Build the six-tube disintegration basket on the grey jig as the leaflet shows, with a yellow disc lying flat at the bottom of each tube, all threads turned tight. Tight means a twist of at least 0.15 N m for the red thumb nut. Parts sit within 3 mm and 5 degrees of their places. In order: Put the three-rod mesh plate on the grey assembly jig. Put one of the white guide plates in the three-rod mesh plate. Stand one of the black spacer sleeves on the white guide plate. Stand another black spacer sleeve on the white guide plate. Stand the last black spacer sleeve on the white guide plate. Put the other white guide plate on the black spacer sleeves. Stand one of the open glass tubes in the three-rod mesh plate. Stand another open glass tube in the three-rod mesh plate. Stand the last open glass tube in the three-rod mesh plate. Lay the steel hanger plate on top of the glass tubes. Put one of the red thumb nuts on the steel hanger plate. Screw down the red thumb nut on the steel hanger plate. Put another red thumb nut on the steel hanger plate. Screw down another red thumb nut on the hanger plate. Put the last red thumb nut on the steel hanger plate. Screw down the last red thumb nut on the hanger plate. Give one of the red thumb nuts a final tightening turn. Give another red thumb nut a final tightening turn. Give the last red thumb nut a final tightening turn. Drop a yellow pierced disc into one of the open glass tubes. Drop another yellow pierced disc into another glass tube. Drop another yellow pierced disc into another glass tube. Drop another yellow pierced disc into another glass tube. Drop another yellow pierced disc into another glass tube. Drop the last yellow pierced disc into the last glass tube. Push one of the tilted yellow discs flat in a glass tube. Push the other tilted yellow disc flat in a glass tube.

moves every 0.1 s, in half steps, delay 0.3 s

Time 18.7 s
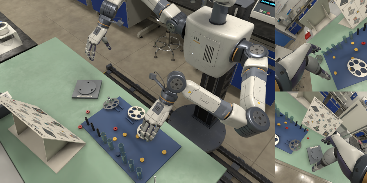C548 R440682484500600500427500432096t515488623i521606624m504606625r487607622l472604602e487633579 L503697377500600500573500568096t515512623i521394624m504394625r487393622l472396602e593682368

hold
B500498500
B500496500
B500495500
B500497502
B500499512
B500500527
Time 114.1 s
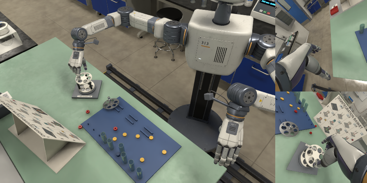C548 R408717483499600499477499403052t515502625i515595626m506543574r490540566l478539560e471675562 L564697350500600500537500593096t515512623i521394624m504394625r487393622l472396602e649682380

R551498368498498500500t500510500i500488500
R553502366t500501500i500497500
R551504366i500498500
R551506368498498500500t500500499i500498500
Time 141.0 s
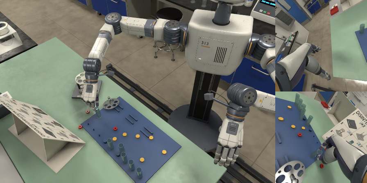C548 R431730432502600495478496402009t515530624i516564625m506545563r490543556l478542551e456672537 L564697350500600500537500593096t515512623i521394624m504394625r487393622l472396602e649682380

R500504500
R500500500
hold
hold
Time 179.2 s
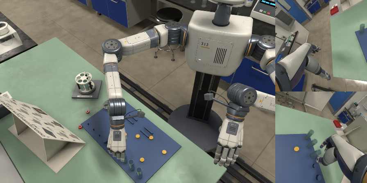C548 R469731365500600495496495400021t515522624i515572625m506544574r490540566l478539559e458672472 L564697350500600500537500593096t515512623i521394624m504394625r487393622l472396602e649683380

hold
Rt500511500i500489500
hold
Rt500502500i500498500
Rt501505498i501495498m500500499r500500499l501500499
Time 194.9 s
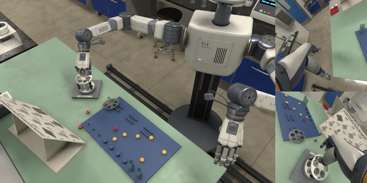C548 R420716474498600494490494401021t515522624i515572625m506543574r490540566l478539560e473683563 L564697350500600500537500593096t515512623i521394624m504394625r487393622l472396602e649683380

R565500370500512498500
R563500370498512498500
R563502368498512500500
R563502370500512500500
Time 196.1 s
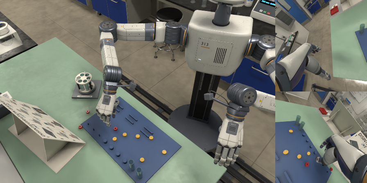C548 R457717398498600496467495406021t515522624i515572625m506543574r490540566l478539560e451668508 L564697350500600500537500593096t515512623i521394624m504394625r487393622l472396602e649683380

R559518376500512500500
R556520382500510500500
R547526406500508502500
R530530439498506502500
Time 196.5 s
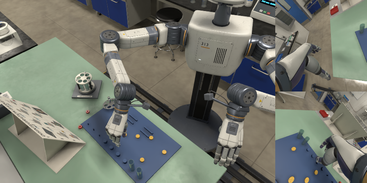C548 R469719373498600496459495409021t515522624i515572625m506543574r490540566l478539560e455664480 L564697350500600500537500593096t515512623i521394624m504394625r487393622l472396602e648683380

R513526472
R502514492
hold
hold
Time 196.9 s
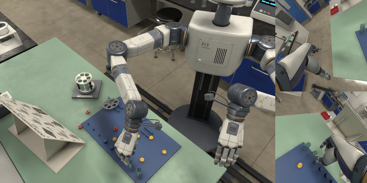C548 R477725356498600496454495411021t515522624i515572625m506543574r490540566l478539560e465667459 L564697350500600500537500593096t515512623i521394624m504394625r487393622l472396602e649683380

R500500500
R500502500
R500514500e502496498
R500526502e500504500
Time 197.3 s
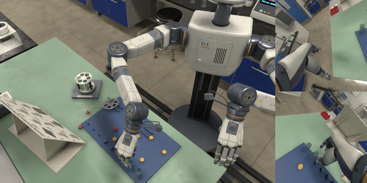C548 R477725356497600496454495411021t515522624i515572625m506543574r490540566l478539560e465668459 L564697350500600500537500593096t515512623i521394624m504394625r487393622l472396602e648683380

R500530502
R500528502
R500518500
hold
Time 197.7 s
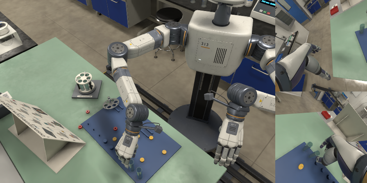C548 R477728356497600496455495411021t515522624i515572625m506543574r490540566l478539560e465668459 L564697350500600500537500593096t515512623i521394624m504394625r487393622l472396602e649683380

hold
hold
Rt500512500i500488500
Rt500503500i500497500
Rt501508498i501492498m500500498r500500498l501500498
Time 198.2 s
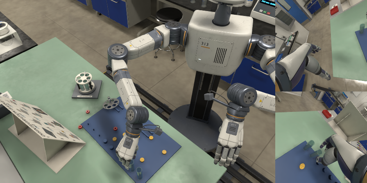C548 R478731356497600496454495411021t515522624i515572625m506543574r490540566l478539560e465670459 L564697350500600500537500593096t515512623i521394624m504394625r487393622l472396602e649683380

Rt500501499i500496499m500501500r501500500l501500500
Rt500506499i500492499m500500499r500500499l501500499
Rt500511498i501488497m500500497r500500497l500500498
Rt501513497i502487496
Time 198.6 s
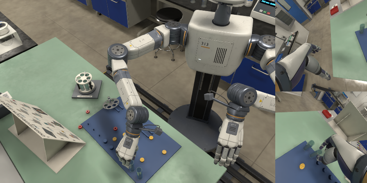C548 R478731356497600496455495411011t515528624i516565625m506544573r490540565l479539559e465670459 L564697350500600500537500593096t515512623i521394624m504394625r487393622l472396602e649683380

Rt501513497m500500497r500500497l501500497
Rm500500497r500500497
Rm500500497l501501498
Rm500500497r500500497l500500498
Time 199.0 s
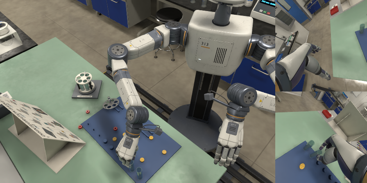C548 R478731356497600496454495411010t515528624i516563625m506544571r490540562l479539557e465670459 L564697350500600500537500593096t515512623i521394624m504394625r487393622l472396602e649683380

R500496500
R498478500m500500497r500501497l500500498
R496458504
R487448528
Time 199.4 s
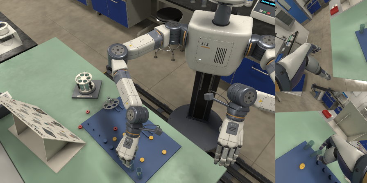C548 R478731356497600496454495411010t515529624i516563625m506544567r490540559l479540554e465670459 L564697350500600500537500593096t515512623i521394624m504394625r487393622l472396602e649683380

R474450557m500501498r499501499l500501499
R455454592500502498500e453478592
R444458614e450480616
R437462626r500502499l500501499e455486628
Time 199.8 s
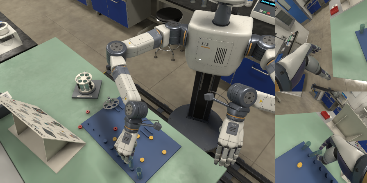C548 R476724359497600496454495411010t515529624i516563625m506544564r490541557l479540552e464667461 L564697350500600500537500593096t515512623i521394624m504394625r487393622l472396602e649683380

R437466630
R437468630
R437470630
R437472630
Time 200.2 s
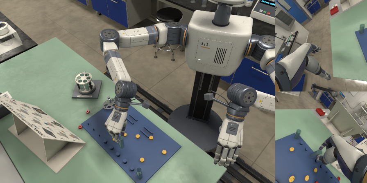C548 R465716381498600495454495412010t515529624i516563625m506545563r490542556l478542551e455663482 L564697350500600500537500593096t515512623i521394624m504394625r487393622l472396602e649683380

R437472630
R437474630
R437474630
R435476630
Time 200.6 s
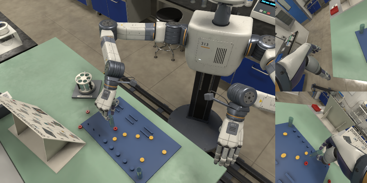C548 R453710406498600495454494412010t515529624i516563625m506545563r490543556l478542551e451666509 L564697350500600500537500593096t515512623i521394624m504394625r487393622l472396602e649683380

R435476630
R435478630e546542598
R437478630e547544586
R437482632e549544576
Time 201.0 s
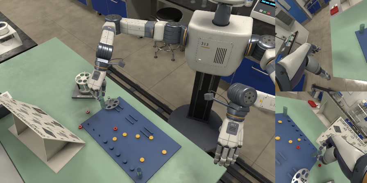C548 R440705431498600495454495411010t515529624i516563625m506545563r490543556l478542551e455672534 L564697350500600500537500593096t515512623i521394624m504394625r487393622l472396602e649683380

R435484632502500500500e549534568
R435488630e544534554
R437490626e540528545
R446498612e533528533
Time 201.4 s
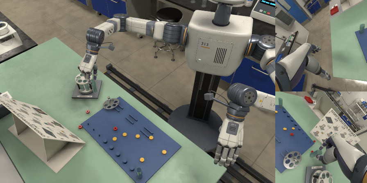C548 R426701460498600495454495411010t515529624i516563625m506545563r490543556l478542551e467682556 L564697350500600500537500593096t515512623i521394624m504394625r487393622l472396602e649683380

R455508592
R474526555
R489536522
R498528504
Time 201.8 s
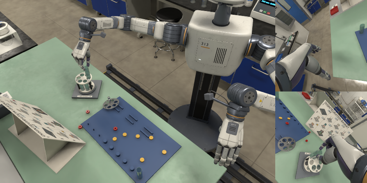C548 R416700481498600495454495411010t515529624i516563625m506545563r490543556l478542551e473686562 L564697350500600500537500593096t515512623i521394624m504394625r487393622l472396602e649683380

R500512500
hold
hold
hold
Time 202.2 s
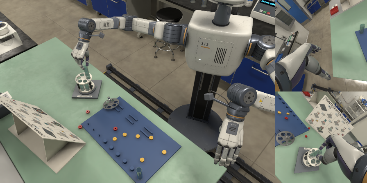C548 R414705485498600496454495411010t515529624i516563625m506545563r490543556l478542551e476688565 L564697350500600500537500593096t515512623i521394624m504394625r487393622l472396602e649683380

R500502500
R500504498502500500500
R500508500504500500500
R500508498
R500508500
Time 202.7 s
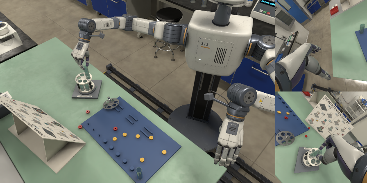C548 R414705485498600496454495411010t515529624i516563625m506545563r490543556l478542551e476688565 L564697350500600500537500593096t515512623i521394624m504394625r487393622l472396602e649683380

R500508500
R500508500
R500508500
R500508500
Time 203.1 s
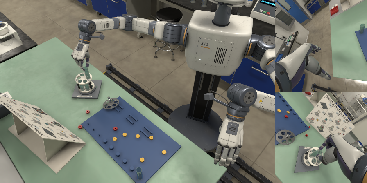C548 R414707485498600497454497411010t515529624i516563625m506545563r490543556l478542551e476688565 L564697350500600500537500593096t515512623i521394624m504394625r487393622l472396602e649683380

R500508500
R500506500
hold
hold
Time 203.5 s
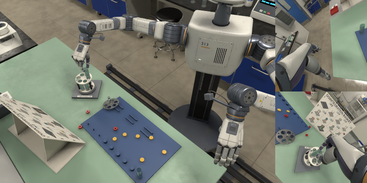C548 R414708485498600497454497411010t515529624i516563625m506545563r490543556l478542551e476688565 L564697350500600500537500593096t515512623i521394624m504394625r487393622l472396602e649683380

hold
R500520500
R500540500
R500556500e512516508
R500558500
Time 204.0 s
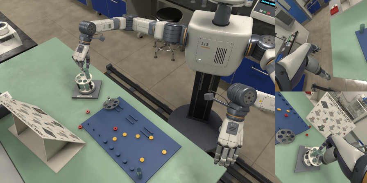C548 R414709485498600497454497411010t515529624i516563625m506545563r490543556l478542551e476688565 L564697350500600500537500593096t515512623i521394624m504394625r487393622l472396602e649683380

R500554500
R500544500
R500526500
hold
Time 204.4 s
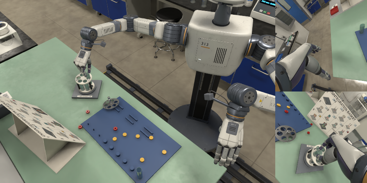C548 R414720485498600498454497411010t515529624i516563625m506545563r490543556l478542551e478690567 L564697350500600500537500593096t515512623i521394624m504394625r487393622l472396602e649683380

hold
R500500500
hold
Rt500507499i500494499
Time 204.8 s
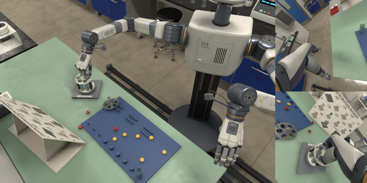C548 R414724485498600498454497411010t515529624i516563625m506545563r490543556l478542551e479691567 L564697350500600500537500593096t515512623i521394624m504394625r487393622l472396602e649683380

Rt500501500i500499500
Rt500498500i500502500
Rt500496500i501504500
Rt500494500i500506500m500500502r500499502l500499501
Rt500494500i500506500m500500506r500497503l501497503
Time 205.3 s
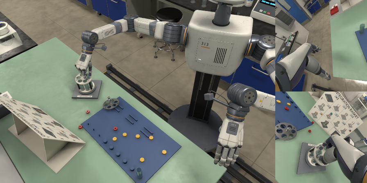C548 R414724485498600497454497411011t515528624i515564625m506545563r490543556l478542551e479691567 L564697350500600500537500593096t515512623i521394624m504394625r487393622l472396602e649683380

Rt500495500r500499505l500499504
Rt500496500m500500506r500499503l501499503
Rm500499505r500499506l500501504
Rt500499500m500499505r500499505l501499504
